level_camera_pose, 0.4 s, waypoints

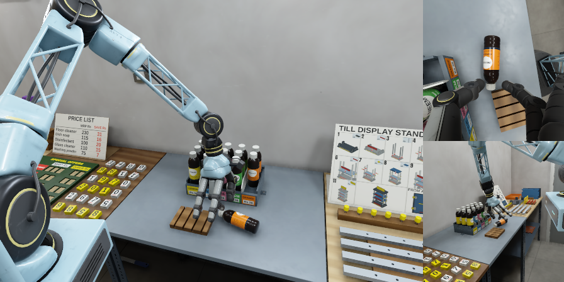R 10 626 737, 15 96 -21, -57 -9 -82, 36, tips 0 -31 176, 30 124 157, 0 28 178, -30 124 157. Base. Camera 717, -3 47 88, 100 6 0
R503657434515596479443491418036t500500500i500500500m500500500r500500500 B500500500

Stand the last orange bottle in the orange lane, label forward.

R496661440520593469443486419037 B500500501
